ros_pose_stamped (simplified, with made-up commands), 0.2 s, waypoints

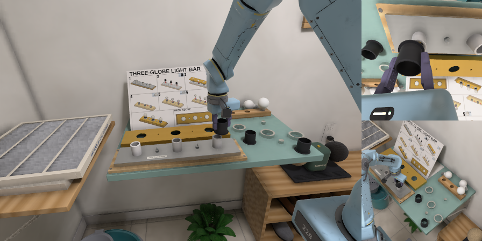R 327 -363 121, 1 0 -100, 97 26 1, 41. Camera 477 218 432, -4 -90 -43, -100 7 -6
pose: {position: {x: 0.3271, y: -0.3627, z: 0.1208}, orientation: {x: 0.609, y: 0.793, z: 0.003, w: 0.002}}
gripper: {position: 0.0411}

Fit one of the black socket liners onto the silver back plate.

pose: {position: {x: 0.3392, y: -0.3654, z: 0.1108}, orientation: {x: 0.609, y: 0.793, z: 0.004, w: 0.003}}
gripper: {position: 0.0313}
